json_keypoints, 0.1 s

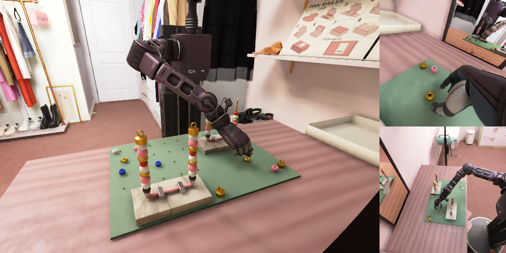R 596 -60 51, -7 41 -91, 99 16 0, 20, tips 13 17 104, 13 62 106, 5 37 62, -9 34 56, -18 32 50. Base. Camera 993 -435 370, -83 38 -41, 41 91 1
{"arm": {"points": [604.2, -109.1, 159.7, 575.9, -63.1, 50.7, 615.7, -56.6, 50.6], "thumb": [12.7, 16.5, 104.4], "index": [13.0, 62.3, 105.7], "middle": [5.4, 36.8, 62.2], "ring": [-8.7, 33.5, 55.5], "little": [-18.3, 32.5, 50.2]}, "base": [0.0, 0.0, 0.000]}

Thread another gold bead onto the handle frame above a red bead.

{"arm": {"points": [604.9, -104.0, 155.1, 576.6, -58.1, 46.1, 616.5, -51.5, 46.0], "thumb": [12.7, 16.4, 104.6], "index": [13.0, 62.1, 105.7], "middle": [5.4, 36.9, 61.9], "little": [-17.9, 33.0, 49.8]}, "base": [-0.1, 0.0, 0.000]}
